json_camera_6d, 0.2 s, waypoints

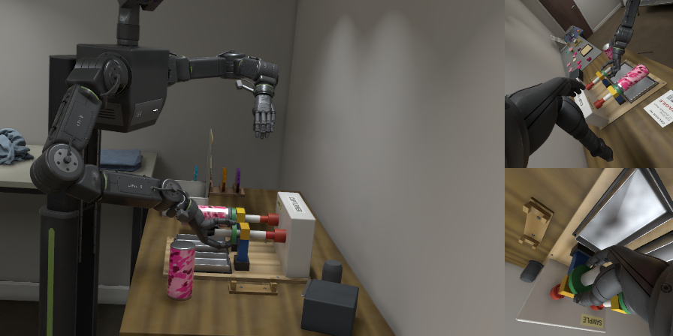R -57 172 1610, 99 6 11, -11 88 46, 48, tips 12 8 105, 20 69 106, 5 69 105, -9 36 47, -18 35 43. L 13 -106 1853, -13 97 22, -9 -23 97, 81, tips 12 21 98, 18 -99 98, 3 -100 100, -11 -100 96, -23 -96 80. Base. Camera 624, 9 -97 -22
{"right": {"position": [-0.057, 0.172, 1.610], "rotation": [0.067, 0.470, -0.880, -0.109, 0.880, 0.462], "gripper": 0.048, "thumb": [0.012, 0.008, 0.105], "index": [0.020, 0.069, 0.106], "middle": [0.005, 0.069, 0.105], "ring": [-0.009, 0.036, 0.047], "little": [-0.018, 0.035, 0.043]}, "left": {"position": [0.013, -0.106, 1.853], "rotation": [-0.988, -0.101, -0.118, -0.092, -0.232, 0.968], "gripper": 0.081, "thumb": [0.012, 0.021, 0.098], "index": [0.018, -0.099, 0.098], "middle": [0.003, -0.100, 0.100], "ring": [-0.011, -0.100, 0.096], "little": [-0.023, -0.096, 0.080]}, "base": [0.000, 0.000, 0.000]}

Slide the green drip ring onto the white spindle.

{"right": {"position": [-0.050, 0.173, 1.611], "rotation": [0.068, 0.470, -0.880, -0.111, 0.880, 0.462], "gripper": 0.034, "thumb": [0.013, 0.030, 0.102], "index": [0.019, 0.058, 0.105], "middle": [0.005, 0.057, 0.102], "ring": [-0.009, 0.036, 0.047], "little": [-0.018, 0.034, 0.044]}, "left": {"position": [0.013, -0.106, 1.853], "rotation": [-0.988, -0.101, -0.118, -0.092, -0.232, 0.968], "gripper": 0.081, "thumb": [0.012, 0.021, 0.098], "index": [0.018, -0.099, 0.098], "middle": [0.003, -0.100, 0.100], "ring": [-0.011, -0.100, 0.096], "little": [-0.024, -0.097, 0.079]}, "base": [0.000, 0.000, 0.000]}
